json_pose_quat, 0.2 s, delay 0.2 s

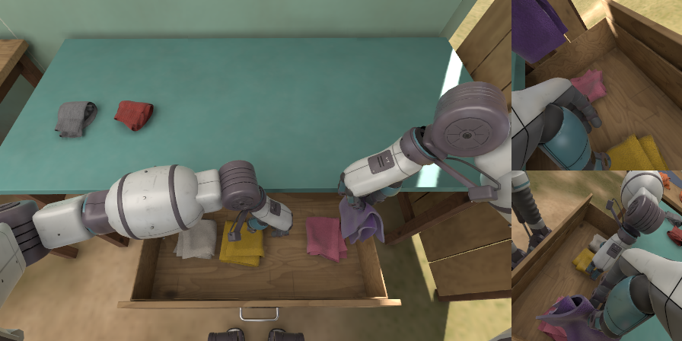R 392 -238 926, 0 -24 -97, 1 97 -24, 2, tips 20 43 154, 30 67 155, 6 65 155. L 387 -25 723, 0 23 -97, 1 97 23, 44, tips 22 -26 153, 30 -90 155, 6 -91 155. Base. Head 0 60. Camera 175 0 1439, 50 0 -87, 0 -100 0
{"right": {"position": [0.392, -0.238, 0.926], "rotation": [0.000, -0.006, -0.993, 0.121], "gripper": 0.002, "thumb": [0.020, 0.043, 0.154], "index": [0.030, 0.067, 0.155], "middle": [0.006, 0.065, 0.155]}, "left": {"position": [0.387, -0.025, 0.723], "rotation": [0.000, -0.003, -0.993, -0.117], "gripper": 0.044, "thumb": [0.022, -0.026, 0.153], "index": [0.030, -0.090, 0.155], "middle": [0.006, -0.091, 0.155]}, "base": [0.000, 0.000, 0.000], "head": [0.001, 1.052]}

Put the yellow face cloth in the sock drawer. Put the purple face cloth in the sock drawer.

{"right": {"position": [0.392, -0.235, 0.926], "gripper": 0.000, "thumb": [0.024, 0.065, 0.146], "index": [0.029, 0.054, 0.150], "middle": [0.006, 0.058, 0.152]}, "left": {"position": [0.385, -0.006, 0.781], "rotation": [0.000, -0.003, -0.994, -0.112], "gripper": 0.074, "thumb": [0.021, -0.009, 0.153], "index": [0.030, -0.107, 0.155], "middle": [0.006, -0.107, 0.155]}, "head": [0.001, 1.055]}
